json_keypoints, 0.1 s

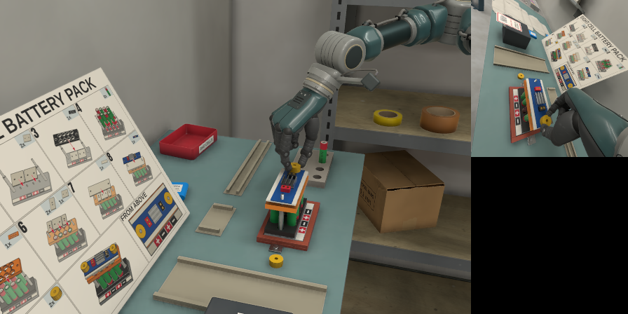R 454 -147 104, 0 -1 -100, 62 78 -1, 8, tips 16 30 124, 15 62 125, 7 44 66, -10 41 57, -21 40 52. Base. Camera 289 666 517, 30 -85 -44, -94 -33 0
{"arm": {"points": [453.6, -145.7, 224.5, 445.0, -158.1, 104.6, 462.3, -136.5, 104.4], "thumb": [15.9, 30.3, 123.9], "index": [15.3, 61.8, 125.5], "middle": [6.6, 44.2, 65.7], "ring": [-9.7, 41.0, 57.5], "little": [-21.3, 40.1, 52.4]}, "base": [0.0, 0.0, 0.000]}

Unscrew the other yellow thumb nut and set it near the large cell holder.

{"arm": {"points": [453.9, -146.9, 222.9, 450.6, -157.7, 103.0, 456.3, -138.5, 102.8], "thumb": [15.6, 42.3, 120.4], "index": [17.6, 47.4, 120.8], "middle": [6.6, 44.1, 64.1], "ring": [-9.8, 41.2, 57.4], "little": [-21.1, 40.6, 51.5]}, "base": [0.0, -0.2, 0.000]}
